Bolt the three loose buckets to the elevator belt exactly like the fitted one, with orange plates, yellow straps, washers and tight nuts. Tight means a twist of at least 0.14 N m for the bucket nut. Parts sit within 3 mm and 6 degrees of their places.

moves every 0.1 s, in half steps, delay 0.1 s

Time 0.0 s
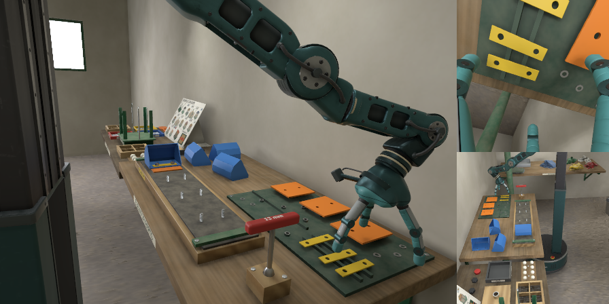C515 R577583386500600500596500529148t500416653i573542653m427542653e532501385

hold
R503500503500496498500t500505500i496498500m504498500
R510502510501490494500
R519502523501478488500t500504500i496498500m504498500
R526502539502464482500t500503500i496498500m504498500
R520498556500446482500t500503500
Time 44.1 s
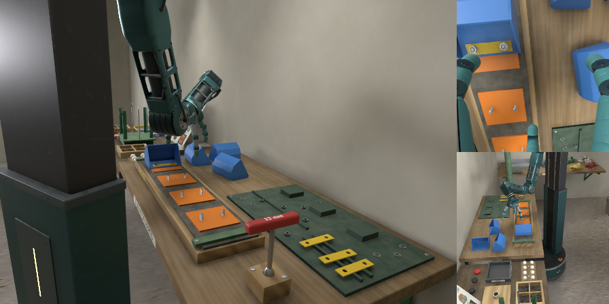C515 R469566517500599516599503484148t500416652i573542652m427542652e461533446

R617484553488518497500
R619482546484516500500
R618480541481514502500
R602482540485514503500
R577486540493514503500
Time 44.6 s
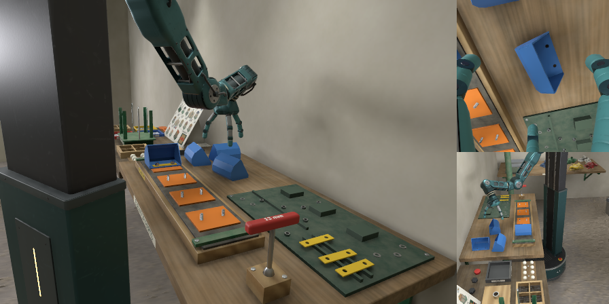C515 R501561530500600502595500469148t500416652i573542652m427542652e480517467

R550492532498512500500
R528494521500508498500
R512498509
hold
hold
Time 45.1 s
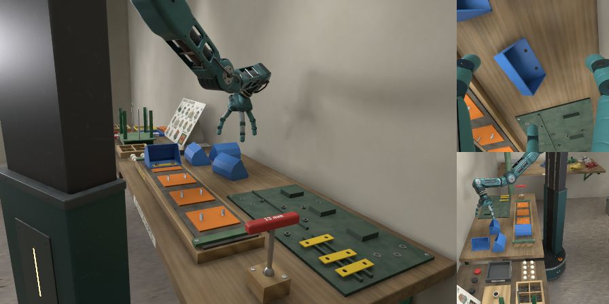C515 R511560536500600500592500462148t500416652i573542652m427542652e489503475

hold
R500504500
R500518500e500518500
R500534500e500536500
R498544500e500546500
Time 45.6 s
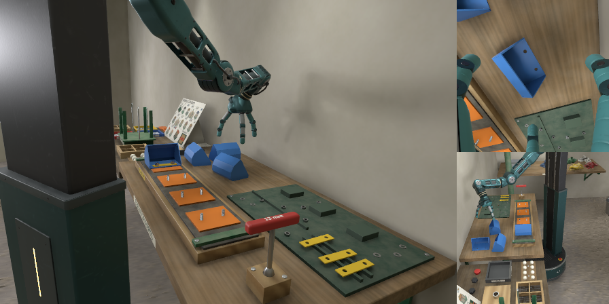C515 R511563535500600500592500462148t500416652i573542652m427542652e489505475

R500542500e500542500
R500534500e500538500
R500518500e500522500
hold
hold
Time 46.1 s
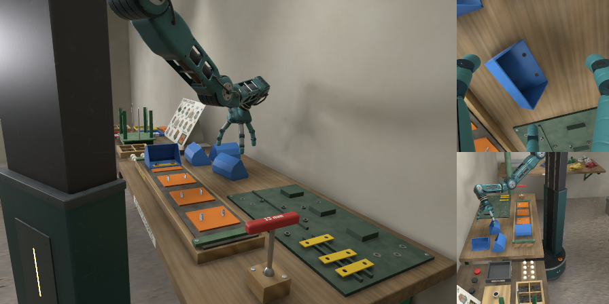C515 R511571536500600500592500462148t500416652i573542652m427542652e489515475

hold
hold
R500510500
R498522498
R498534498
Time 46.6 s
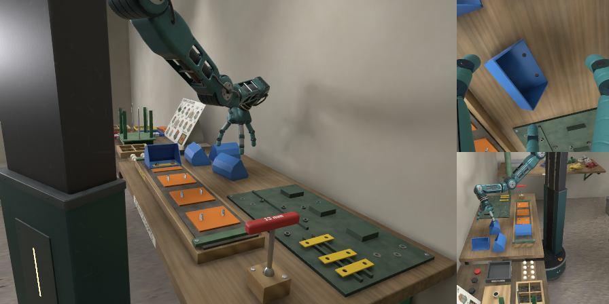C515 R511573535500600500592500462148t500416652i573542652m427542652e489515475

R498542498
R498542500
R498540500
R500532500
R500522500
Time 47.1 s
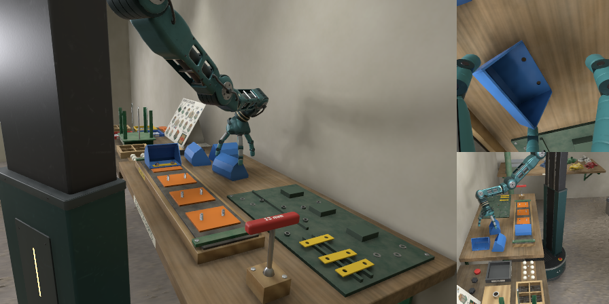C515 R511583535500600500592500462148t500416652i573542652m427542652e489515475

R500510500
R500504500
hold
Rt500504500i497498500m503498500
Rt500509500i492495500m508496500
Rt500512500i489494500m511494500
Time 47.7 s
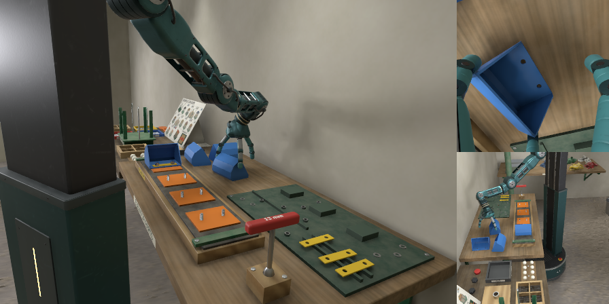C515 R511585535500600500592500462147t500418652i571541652m429541652e490514475

Rt500504502i494497503m507496503
Rt500510504i488493505m515491506
Rt500516505i481489505m524486507
Rt500517504m524486505
Rt500520503i487492500m525486504
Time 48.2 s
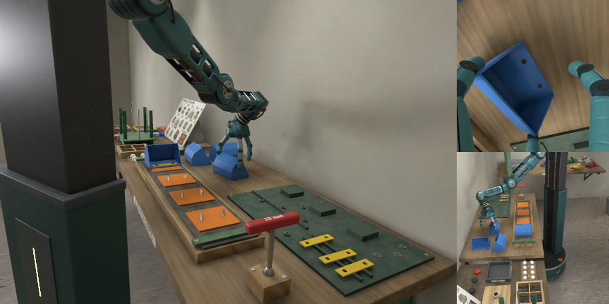C515 R511585535500600500592500462127t500421653i551530657m432539654e490514475

Rm525486503
hold
hold
R500490500t500514502i504502500m523487504
R500474500t500509502i510506500m517490504
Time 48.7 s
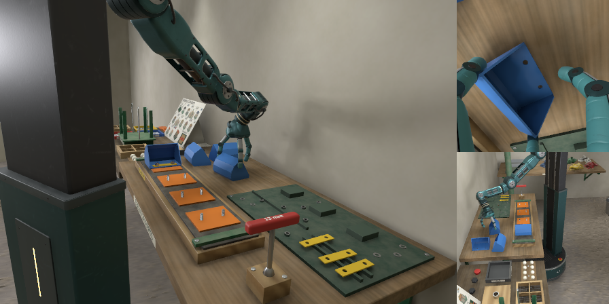C515 R511585535500600500592500462120t500423653i542524657m430540652e490514475

R492452498500492500500t500505502i514508499m513493504
R482436496500482500500t500512502i504502499m520489504
R473436502505474497500t500518503i492496500m527485504
R469442518512468494500t500519503i489494500m527485504
R461446544523464489500m527486504
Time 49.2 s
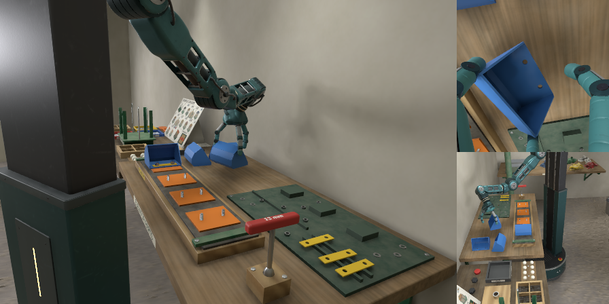C515 R507571536502600504597499476124t500423653i547527657m431540652e487517474

R454446567535462483500m527486504
R440450574541456481500
R430452572540452478500
R421454566539448474500t500512502i507504500m520490504
R417458559537446472500t500508502i512507500m515493504
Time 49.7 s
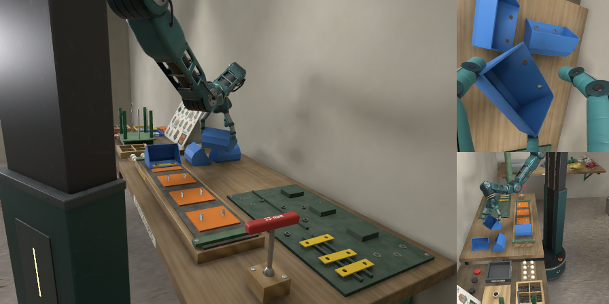C515 R491557555511592539597483514121t500423653i542525657m431540652e478520477

R419462551537442465500m516493504
R424464546534440459500t500516503i498499500m524488504
R434466538530438449500t500519503i490494500m528486504
R446470529528436441500m528486504
R461476518521436435500m527486504
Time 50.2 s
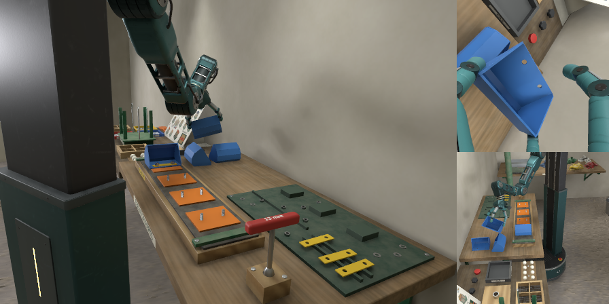C515 R471546568511569571562439550123t500423652i546526657m431540652e464523478

R475478511514438431500m527487504
R487480501504442427500m527487504
R494484490495444425500m527487504
R500486482486446425500t499512503i507504500m520491504
R502488472479448423500t499508502i512507499m515494503
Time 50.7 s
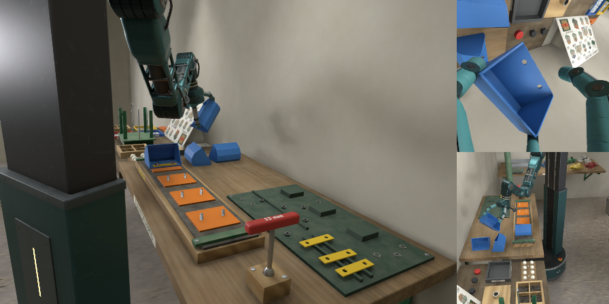C515 R466541569509559580479423560120t500423652i542525657m431540652e454526477

R503488462472450424500t499509503m516493504
R499488452465452426500t499516503i497498500m525488504
R489486442458456431500t499519503i491495500m528487504
R472486434455456434500m528487504
R448486431456454443500i495497500m527487504
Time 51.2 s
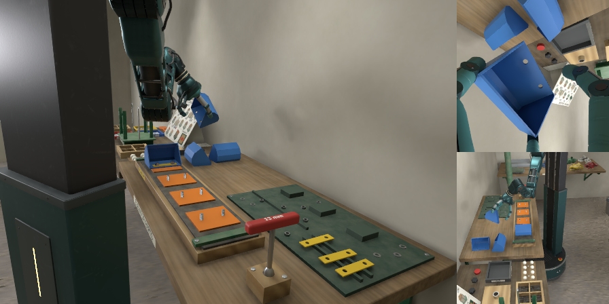C515 R465538556519574565416478549123t500423652i546526656m431540652e446529474

R427488432458454451500m527487504
R410492436463454465500m527487504
R398496442469454474500t499517503m527488504
R394500445475454482500t499512503i507504500m520492504
R391506448478452489500t499508503i513507500m515495504
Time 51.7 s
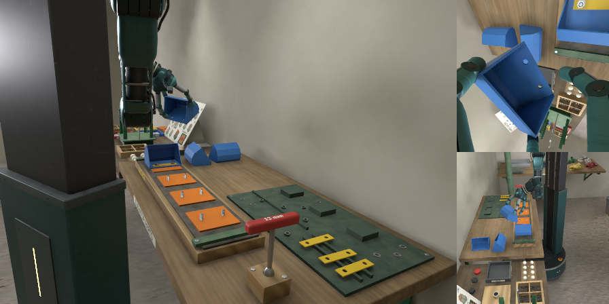C515 R443536539524585547403523507121t500423652i543525656m431540652e432532466

R391508448479450493500t499508503m515495504
R393510447481450496500t499515503i498499500m524490504
R394512443482450496500t499518503i490494500m528487504
R397512440482448496500t499518503m529487504
R400514436481446496500t499517503m528488504
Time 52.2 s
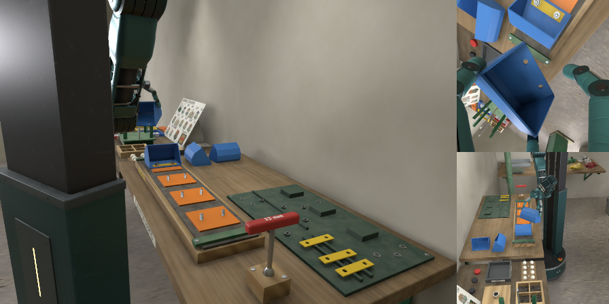C515 R412539524509592539413526458123t500423653i546527657m431540652e422535457

R402516435480446497500t499517503m528488504
R407518430480444497500t499517503m528488504
R413518425481442496500t499517503m528488504
R419518422479438493500t499517503m528488504
R424520419477436493500t499517503m529488504
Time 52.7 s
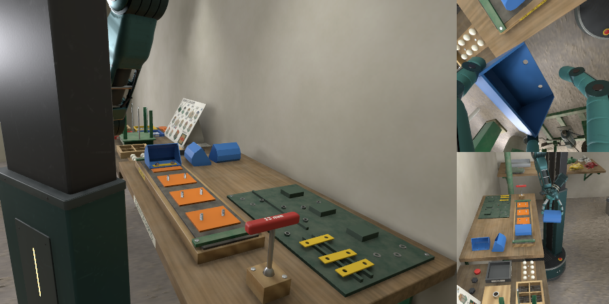C515 R384544502497598520454516413121t500423653i543525657m431540652e415537446

R430520418475434492500t499517503m529488504
R438520420476432490500t499517503m529488504
R446518439483436492500t499518503m529488504
R454514459491444496500t499518503m529488504
R468510476494460499500t499517503m529488504
